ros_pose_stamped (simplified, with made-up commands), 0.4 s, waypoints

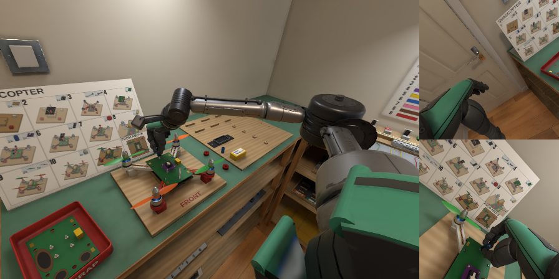R 556 -307 956, 3 -4 -100, 100 -2 3, 4, tips 15 36 124, 23 55 125, 6 55 125, -10 43 56, -22 42 51. L 432 286 1086, 1 0 -100, -100 1 -1, 96, tips 15 12 123, 21 -106 124, 4 -106 125, -13 -107 122, -28 -104 102. Base. Head -46 26. Camera 128 -66 1303, 56 -64 -52, -71 -70 10
right_pose: {position: {x: 0.5562, y: -0.3070, z: 0.9562}, orientation: {x: 0.715, y: 0.699, z: -0.004, w: 0.022}}
right_gripper: {position: 0.0039}
right_thumb: {thumb_x: 0.0151, thumb_y: 0.0361, thumb_z: 0.1235}
right_index: {index_x: 0.0233, index_y: 0.0547, index_z: 0.1251}
right_middle: {middle_x: 0.0058, middle_y: 0.0553, middle_z: 0.1247}
right_ring: {ring_x: -0.0102, ring_y: 0.0429, ring_z: 0.0561}
right_little: {little_x: -0.0218, little_y: 0.0417, little_z: 0.0507}
left_pose: {position: {x: 0.4319, y: 0.2862, z: 1.0856}, orientation: {x: -0.705, y: 0.710, z: -0.003, w: 0.005}}
left_gripper: {position: 0.0960}
left_thumb: {thumb_x: 0.0151, thumb_y: 0.0120, thumb_z: 0.1231}
left_index: {index_x: 0.0211, index_y: -0.1057, index_z: 0.1242}
left_middle: {middle_x: 0.0040, middle_y: -0.1062, middle_z: 0.1253}
left_ring: {ring_x: -0.0125, ring_y: -0.1069, ring_z: 0.1215}
left_little: {little_x: -0.0281, little_y: -0.1044, little_z: 0.1022}
base: {forward: 0.0000, left: 0.0000, turn_left: 0.000}
head: {pan: -0.798, tilt: 0.455}

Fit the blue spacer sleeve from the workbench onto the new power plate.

right_pose: {position: {x: 0.5553, y: -0.3068, z: 0.9428}, orientation: {x: 0.715, y: 0.699, z: -0.003, w: 0.023}}
right_gripper: {position: 0.0000}
right_thumb: {thumb_x: 0.0155, thumb_y: 0.0491, thumb_z: 0.1188}
right_index: {index_x: 0.0221, index_y: 0.0487, index_z: 0.1233}
right_middle: {middle_x: 0.0061, middle_y: 0.0487, middle_z: 0.1222}
right_ring: {ring_x: -0.0106, ring_y: 0.0424, ring_z: 0.0559}
right_little: {little_x: -0.0211, little_y: 0.0409, little_z: 0.0511}
left_pose: {position: {x: 0.4318, y: 0.2863, z: 1.0857}, orientation: {x: -0.705, y: 0.710, z: -0.003, w: 0.005}}
base: {forward: -0.0001, left: 0.0000, turn_left: 0.000}
head: {pan: -0.796, tilt: 0.455}
